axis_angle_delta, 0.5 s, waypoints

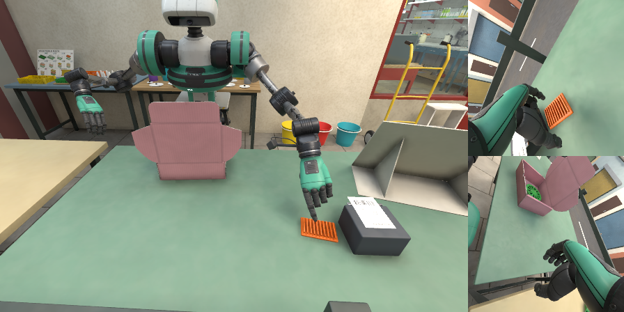R 348 -378 914, 16 -14 -98, 56 83 -3, 52, tips 15 14 124, 21 81 125, 4 81 125, -13 81 122, -28 83 109. L 659 446 853, 4 32 -95, -99 14 1, 59, tips 15 4 125, 15 -97 126, 6 -43 75, -10 -40 66, -21 -39 59. Base. Camera 1123 246 1297, -85 -5 -53, -7 100 1

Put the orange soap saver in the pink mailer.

right position: -0.2 -0.1 0.1; rotation: 0.24 -0.97 0.05 0.1; gripper: 5.2; index: 0.0 0.0 0.0; middle: 0.0 0.0 0.0; little: -0.1 0.0 0.0
left position: -0.2 -0.1 0.2; rotation: 0.21 -0.98 -0.05 0.1; gripper: 5.9; thumb: 0.0 0.0 0.0; index: 0.0 0.0 0.0; middle: -0.1 0.0 0.0; ring: 0.0 0.0 -0.1; little: 0.0 0.0 0.0
base: 2.9 1.7 0.1
